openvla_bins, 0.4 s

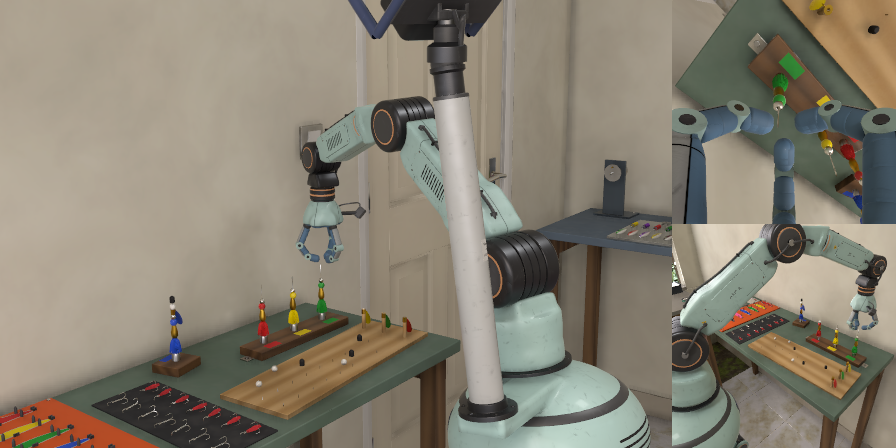R -28 89 1980, 2 98 21, -39 20 -90, 21, tips 0 -18 132, 16 9 132, -16 9 132. Base. Camera 679, -2 -98 -22

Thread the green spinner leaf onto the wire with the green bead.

174 138 104 130 237 152 37 128 128 128 128 128 128 128 128 128 128 128 128
